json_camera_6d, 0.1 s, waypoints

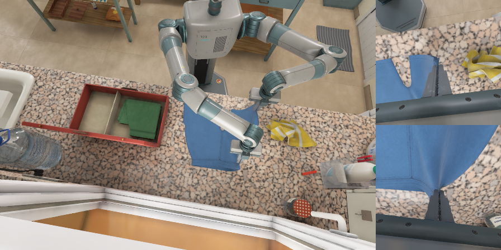R 259 176 993, 4 52 85, 98 14 -13, 3. L 358 -88 1044, 5 33 94, 98 14 -10, 3. Base. Camera 1987, 1 -32 -95
{"right": {"position": [0.259, 0.176, 0.993], "rotation": [0.181, -0.842, 0.509, 0.983, 0.135, -0.125], "gripper": 0.003}, "left": {"position": [0.358, -0.088, 1.044], "rotation": [0.168, -0.934, 0.315, 0.984, 0.142, -0.104], "gripper": 0.003}, "base": [0.000, 0.000, 0.000]}

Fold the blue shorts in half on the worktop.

{"right": {"position": [0.229, 0.160, 0.977], "rotation": [0.183, -0.843, 0.505, 0.982, 0.132, -0.136], "gripper": 0.000}, "left": {"position": [0.308, -0.107, 1.018], "rotation": [0.168, -0.935, 0.312, 0.983, 0.134, -0.129], "gripper": 0.000}, "base": [0.000, 0.000, 0.000]}
